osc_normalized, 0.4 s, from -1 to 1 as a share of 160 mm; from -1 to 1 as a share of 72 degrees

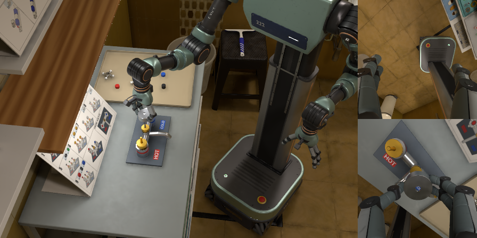R 548 -287 1001, 0 0 -100, -11 -99 0, 41, tips 0 -30 145, 12 29 146, -12 29 146. L 243 249 896, -1 -2 -100, -7 -100 2, 126, tips 0 75 145, 12 -74 147, -12 -74 147. Base. Camera 1287 518 2244, -49 -42 -76, -64 77 -1

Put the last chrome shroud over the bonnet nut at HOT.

[-0.003, 0.001, 0.002, 0.000, 0.000, 0.000, 0.58, 0.000, 0.000, 0.000, 0.000, 0.000, 0.000, 0.000, 0.000, 0.000, -0.003, 0.001, 0.001, 0.000, 0.000, 0.000, -1.00, 0.000, 0.000, 0.000, 0.000, 0.000, 0.000, 0.000, 0.000, 0.000, 0.022, -0.008, 0.036]
